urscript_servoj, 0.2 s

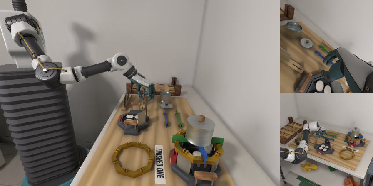R joints 19 45 82 29 -64 25, 520 -565 121, 9 -1 -100, 88 -46 9, 22, tips 15 28 125, 23 66 125, 7 65 125, -10 40 66, -21 39 59. Torso joints 423. Base. Camera 188 -1142 391, 43 83 -35, 89 -45 1
servoj([0.3316, 0.7851, 1.4377, 0.5006, -1.1098, 0.4286])
rq_move(196)
set_thumb([0.015, 0.028, 0.125])
set_index([0.023, 0.066, 0.125])
set_middle([0.007, 0.065, 0.125])
set_ring([-0.010, 0.040, 0.066])
set_little([-0.021, 0.039, 0.059])
set_torso([0.423])
set_base([0.000, 0.000, 0.0000])

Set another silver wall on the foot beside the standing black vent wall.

servoj([0.3995, 0.6115, 1.4813, 0.2791, -1.2193, 0.4726])
set_thumb([0.015, 0.028, 0.124])
set_ring([-0.010, 0.040, 0.065])
set_little([-0.022, 0.039, 0.059])
set_base([0.000, 0.000, -0.0001])
